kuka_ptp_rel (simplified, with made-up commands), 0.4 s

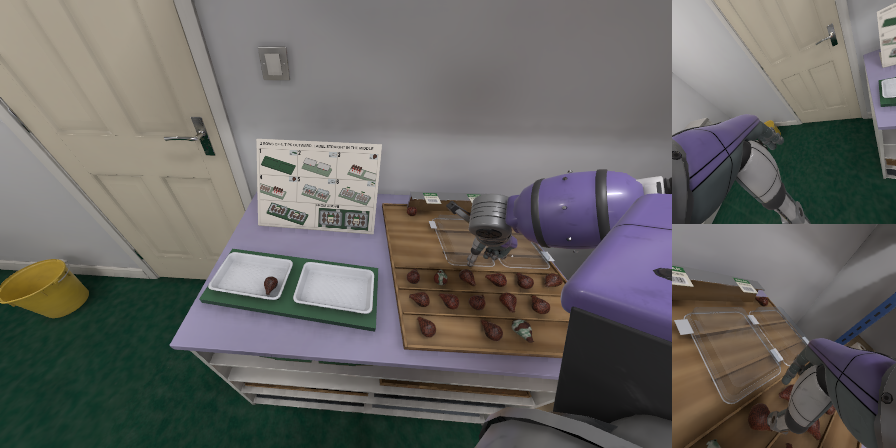R joints 87 102 -102 113 45 -74 129, 246 -584 877, 1 0 -100, -17 -99 0, 27, tips 15 18 125, 15 76 125, 6 44 74, -10 40 66. L joints 24 68 50 114 78 -109 7, 349 471 1180, 0 0 -100, -100 0 0, 96, tips 15 12 123, 21 -106 124, 4 -106 125, -13 -107 122. Torso joints 466. Base. Head -34 42. Camera 139 -47 1359, 61 -42 -67, -56 -83 0

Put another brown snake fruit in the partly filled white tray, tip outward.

R: PTP_REL {A1 -1.51, A2 3.21, A3 -1.32, A4 -6.71, A5 5.37, A6 3.07, A7 1.95}
R: GRIP(27.5)
L: PTP_REL {A1 -0.01, A2 0.03, A3 -0.05, A4 -0.05, A5 -0.01, A6 0.06, A7 -0.02}
